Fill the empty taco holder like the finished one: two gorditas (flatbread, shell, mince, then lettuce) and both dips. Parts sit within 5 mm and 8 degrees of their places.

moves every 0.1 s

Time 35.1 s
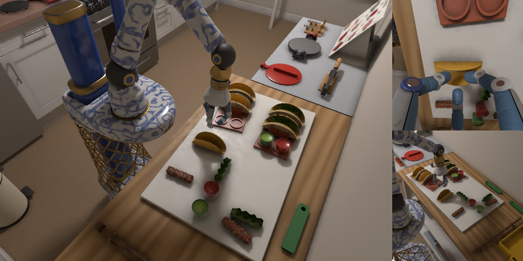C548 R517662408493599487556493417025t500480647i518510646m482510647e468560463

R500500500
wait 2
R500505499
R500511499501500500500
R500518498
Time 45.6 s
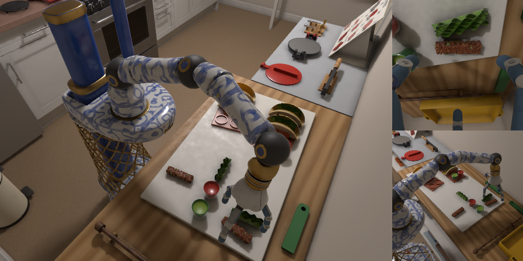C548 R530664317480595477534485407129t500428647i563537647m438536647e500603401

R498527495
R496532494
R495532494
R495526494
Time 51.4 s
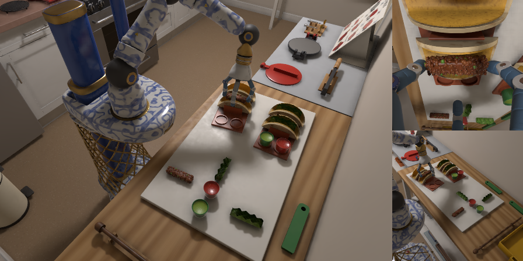C548 R542668447489595471565485425092t500441647i548528647m459524646e477579489

R500521500
R500516500
R500513500
R500508500
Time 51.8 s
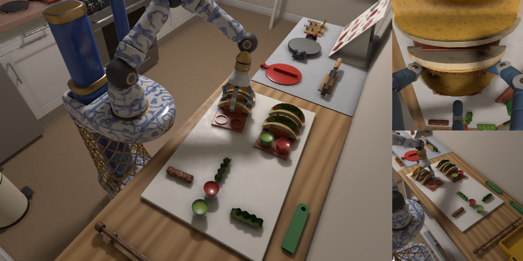C548 R542676447489595471565485425092t500441647i548528647m459524646e479582491

R500504500
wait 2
R499500500
hold
R500500500t500503500i498496500
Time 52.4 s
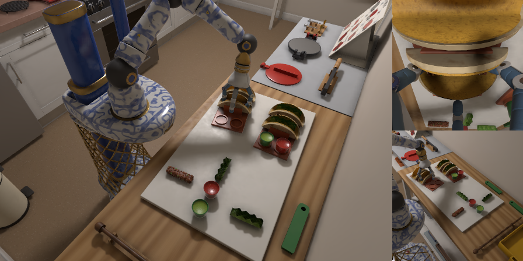C548 R542677447489595471565485425092t500441647i548528647m459524646e480583491

Rt500501500i499499500
R500501500t500499500i501500500
R500500500t500499500i501501500m499501500
R500499499t500498500i502501500m498501500
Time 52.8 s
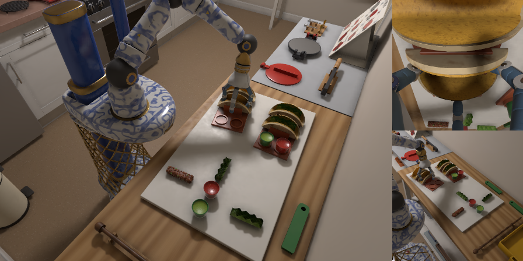C548 R542677447489595471565485425094t500440647i550529647m459524646e480583491

R499498497t500497500i502501500m497502500
R498498496t500494500i505502500m493504500
R499494497t500491500i509505500m484509500
R500488499t500488500i512506500m481510500
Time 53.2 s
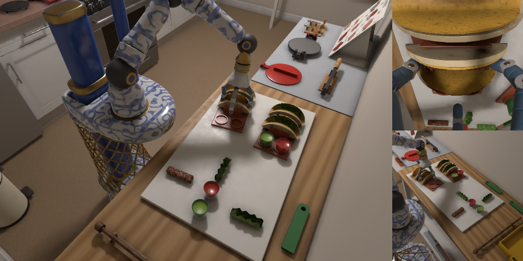C548 R542675446489595472565485425114t500431647i557533647m448531647e479582490

R500476500t500493500i508504500m486508500
R498466498500499501500t500498500
R492466489502496501500
R485473478505493501500t500501500e485476481
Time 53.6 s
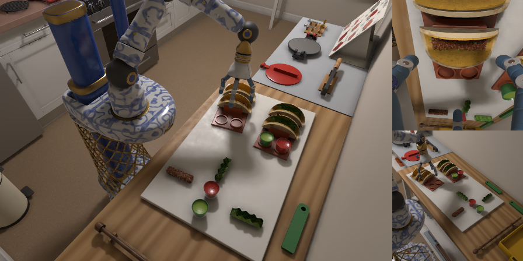C548 R540663443490596473568487427129t500427647i562536647m438536647e475576487

R477485465507489500500e483472473
R470493456509485500500e483469464
R467498452509483500500e483470457
R466499450509483500500e483473453
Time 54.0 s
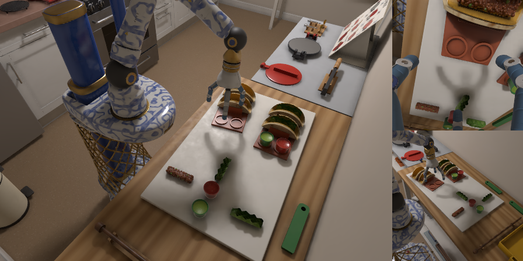C548 R527660426495599484582495443129t500427647i562536647m438536647e468563472

R466500451509483500500e483478453
R466500450509483499500e483482454
R466500450508483498500e486487459
R466501451508483498500e490492464
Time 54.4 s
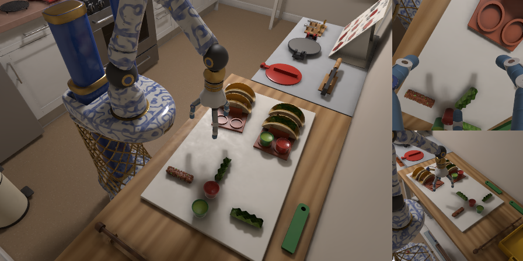C548 R513660405500600497593499464129t500427647i562536647m438536647e460555453

R466503451508482497500e497497468
R466504450508482497500e505501471
R466504450508483496500e512504472
R466505451507483496500e517508470
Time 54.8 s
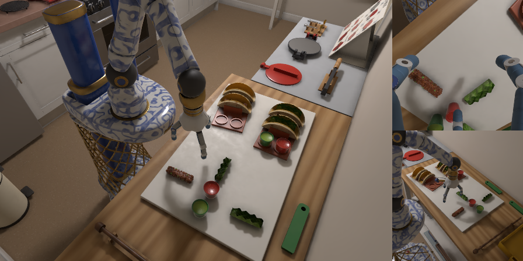C548 R501662388504600508599497486129t500427647i562536647m438536647e462555440

R468505454507484495500e518510468
R472504460506485496500
R480503471504490497500
R489502484501494498500
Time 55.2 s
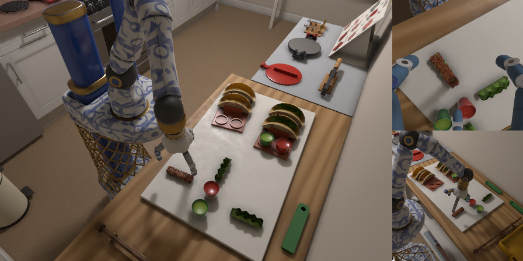C548 R489664371508598519599490506129t500427647i562536647m438536647e468559427

R495500494500498499500
hold
hold
hold
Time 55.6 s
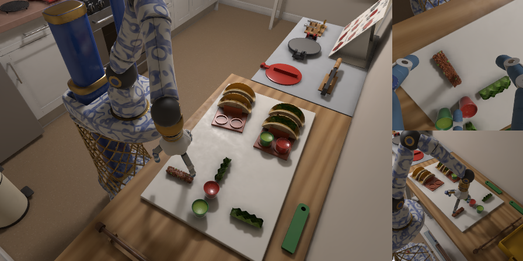C548 R489663370509598519599490507129t500427647i562536647m438536647e468560426

R502508502
R503517504
R504526506500501500500
R504531508
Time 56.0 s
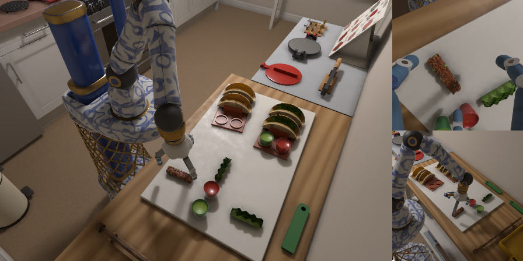C548 R490672372509598519599490506129t500427647i562536647m438536647e471561424

R503530507500501500500
R503525505e514509495
R502517504
R501510502
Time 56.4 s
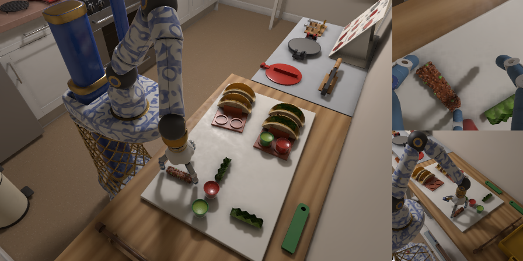C548 R491681374509598519599490505129t500427647i562536647m438536647e476565422

R500504501
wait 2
Rt500503500i498499500m502498500
Rt500509500i493496500m507496500
Rt500512500i490495500m510494500
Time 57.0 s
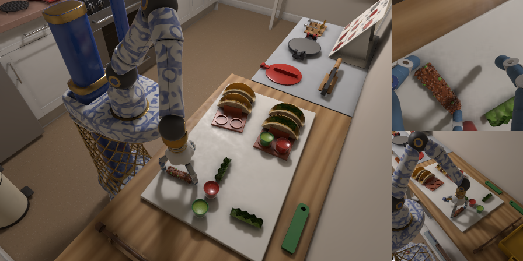C548 R491682374509598519599490505122t500431647i560534647m440535647e477565422

Ri490495500m510494500
Rt500498500i490495500m499500500
Rt500493500i490494500
Rt500498500i500499500m503497500
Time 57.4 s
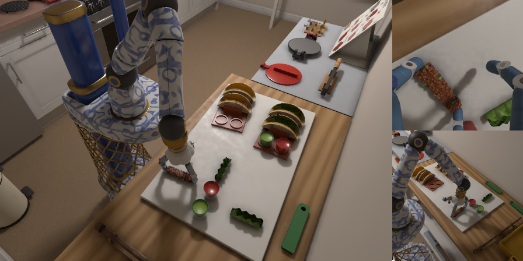C548 R491682374509598519599490505109t500433647i547528647m443533647e477565422

Rt500505500i498498500m510494500
Rt500508500i498499500
Rt500503500i496498500m499500500
Ri496498500
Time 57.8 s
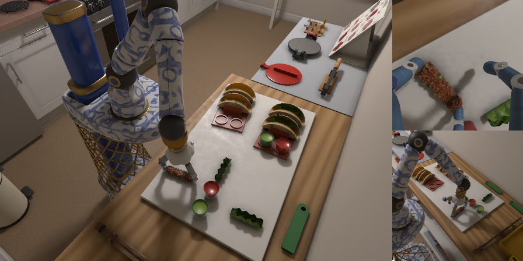C548 R491682374509598519599490505103t500435646i545526647m448532646e477565422

Rt500506501i497498500m505495501
Ri497498500m509494501
R500496500t500507500i496498499m510494500
R500490500m508494500
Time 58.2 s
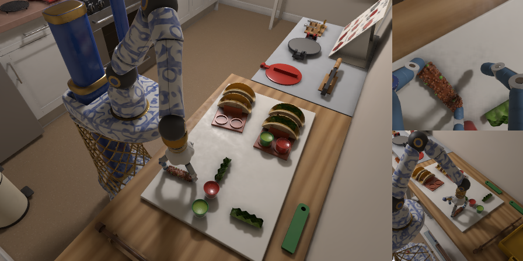C548 R491681374509598519599490505098t500436647i541524647m449532647e477565422

R502475503
R505462509m505493500
R513455522
R521455535500499500500
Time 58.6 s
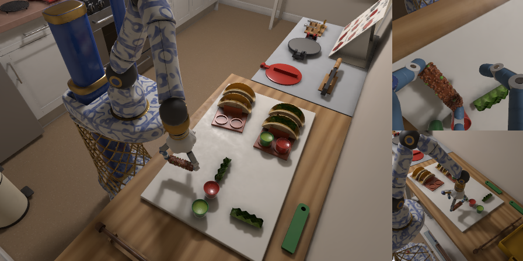C548 R494667378509598518599490505095t500438646i540523646m451532646e467559429

R526467544500498500500e467484528
R529481548
R530492551501498500500
R530497551
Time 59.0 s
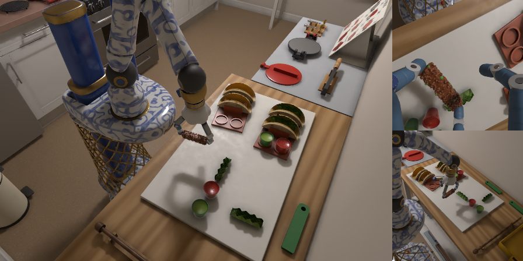C548 R505658398508598518599490508094t500438646i540523646m451531646e455553439

R530499550501498499500
R530500550
R530501550
R530501550500499499500
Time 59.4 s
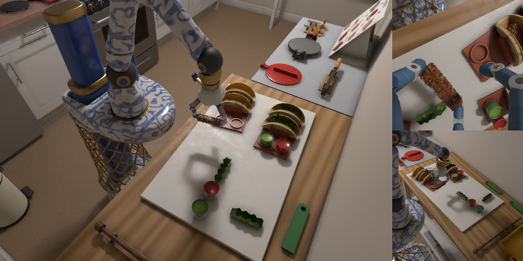C548 R518658419508598519599490509093t500439646i540523646m452530646e454553443

R530501551501498499500e511503517
R530502550501498499500
R530503550
R530503550501499500500
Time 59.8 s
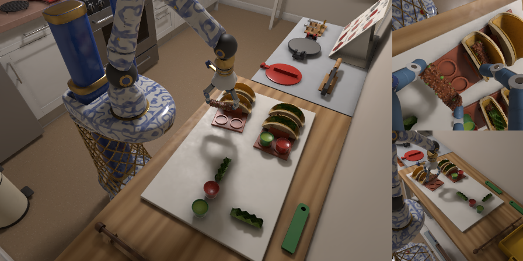C548 R530659440508598519599490511093t500439646i540523646m452530646e460555450

R529503550501498500500
R530504550
R530504550500498499500
R530503549e519515525
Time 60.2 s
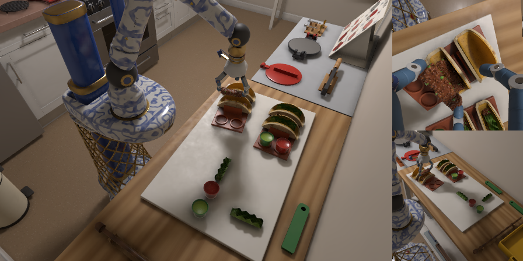C548 R542660461507598519599490514093t500439646i540523646m452530646e468559459

R528503547501499499500e518516525
R525503541501499499500t500508500i496498500m507494500
R517502527
R509501514
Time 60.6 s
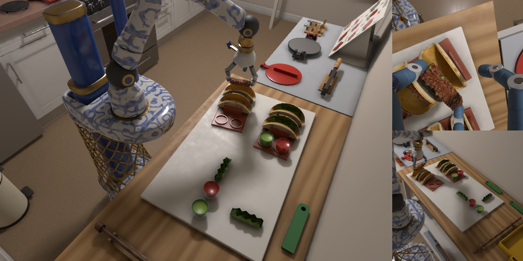C548 R552661477507598519598490515089t500441646i537522646m453530646e474565468

R504500505
hold
hold
hold
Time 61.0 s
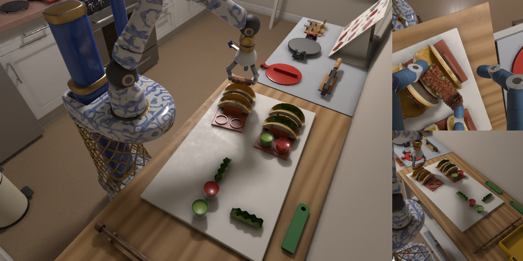C548 R553662479507598519598489515087t500442646i536521646m454530647e475566468

hold
hold
R499505499
R499511498
R499518496
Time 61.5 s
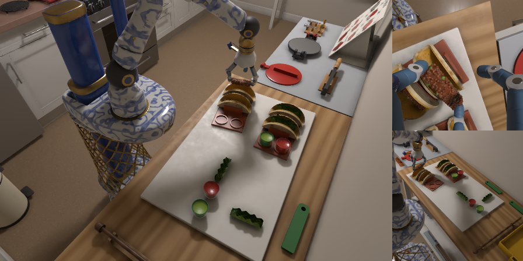C548 R553664478507598519598489515087t500442646i536521646m454529647e475566468

R499522496
R498523498
R499522499
R500517500
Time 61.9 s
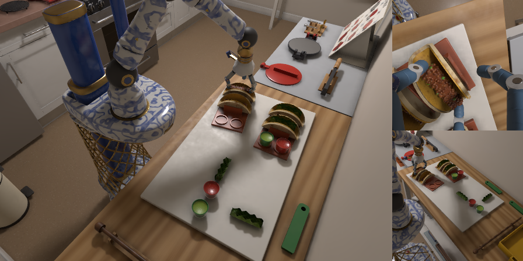C548 R552672477508598519598489515086t500442646i536521646m454529647e479569469

R500512500
R500508499
R499504499
R499502500
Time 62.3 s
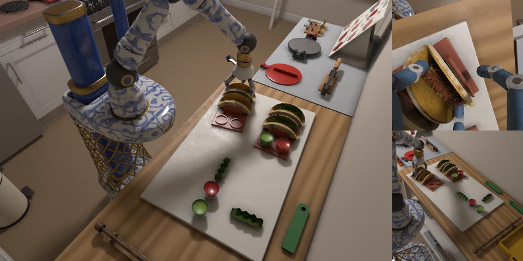C548 R552677477507598519598489515086t500442646i536521646m454529647e481570469

hold
hold
hold
Rt500503500m502497500
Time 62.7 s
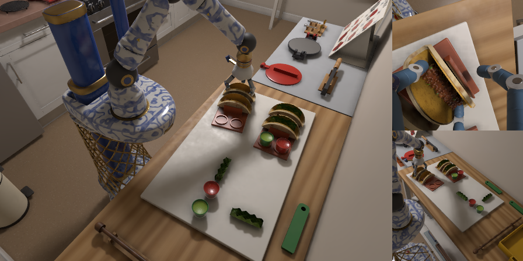C548 R552677477508598519598489515086t500442646i536521646m455529647e481570469

R500500500t500499500m500500501
Ri501501500m499500500
R501499500t500498500i502501500m499501500
R501499502t500498500i503502500m498501500
